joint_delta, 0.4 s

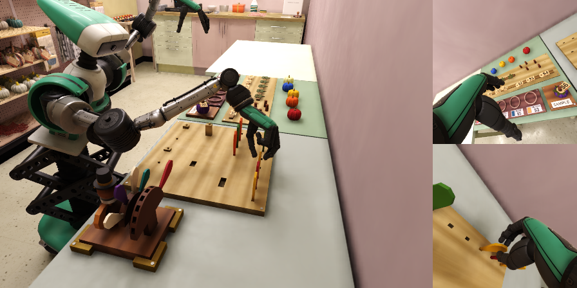R joints 109 41 -61 62 40 -87 20, 741 -409 83, -6 -34 -94, 96 -26 4, 16, tips 15 31 124, 24 62 126, 6 62 125, -10 40 66, -22 39 59. L joints 155 47 -81 91 95 -104 45, 520 196 312, 0 0 -100, -100 0 0, 96, tips 15 12 123, 21 -106 124, 4 -106 125, -13 -107 122, -28 -104 102. Torso joints 85. Base. Camera 602 -1051 502, 2 86 -52, 100 -1 2

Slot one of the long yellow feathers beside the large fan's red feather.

R490505501509499504506484t500507500i500490500m500491500r500500500l500500500 B500500500
